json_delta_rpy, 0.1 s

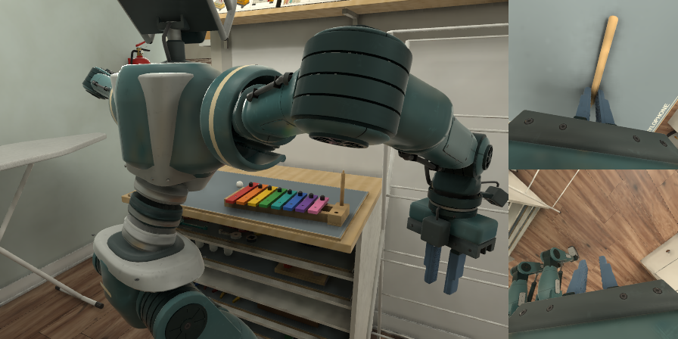R 189 -499 125, 0 0 -100, -21 -98 0, 23. L 287 511 23, 1 0 -100, -94 -34 -1, 10. Base. Camera -348 -666 460, 63 72 -29, 75 -66 -2

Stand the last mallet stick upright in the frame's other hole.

{"left": {"position": {"x": 1.7, "y": -6.8, "z": 8.7}, "rotation": {"roll": -0.1, "pitch": 0.0, "yaw": -0.7}, "grip": 0.00}}
